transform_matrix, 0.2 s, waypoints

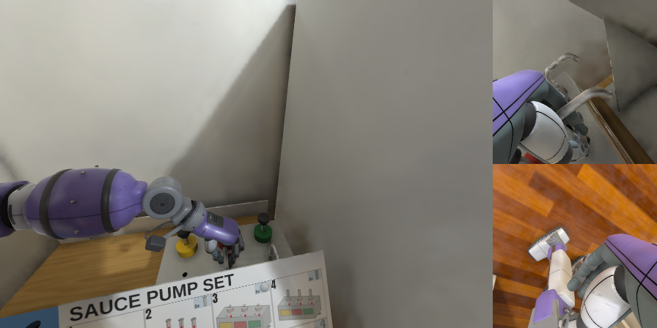R -29 -214 472, 75 43 -50, -60 12 -79, 30, tips 15 25 124, 21 69 125, 4 69 126, -12 70 122. L 428 119 935, 1 -4 -100, -30 95 -4, 8, tips 15 -34 124, 24 -55 125, 7 -59 125, -10 -43 56. Base. Camera 180 18 1331, 88 17 -45, 20 -98 0
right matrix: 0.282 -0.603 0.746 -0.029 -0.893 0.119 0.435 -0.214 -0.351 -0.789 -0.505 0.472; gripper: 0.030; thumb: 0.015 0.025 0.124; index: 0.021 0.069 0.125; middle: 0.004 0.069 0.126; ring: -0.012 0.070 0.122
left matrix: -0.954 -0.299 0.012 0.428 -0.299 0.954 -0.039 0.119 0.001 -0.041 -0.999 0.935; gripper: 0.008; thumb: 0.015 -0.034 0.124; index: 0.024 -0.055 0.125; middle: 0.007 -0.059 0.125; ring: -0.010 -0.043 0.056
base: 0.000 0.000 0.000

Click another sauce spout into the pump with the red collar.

right matrix: 0.282 -0.603 0.746 -0.029 -0.893 0.119 0.435 -0.214 -0.351 -0.788 -0.505 0.471
left matrix: -0.954 -0.299 0.011 0.428 -0.299 0.954 -0.039 0.119 0.001 -0.041 -0.999 0.935; gripper: 0.000; thumb: 0.020 -0.057 0.116; index: 0.021 -0.045 0.121; middle: 0.005 -0.044 0.118
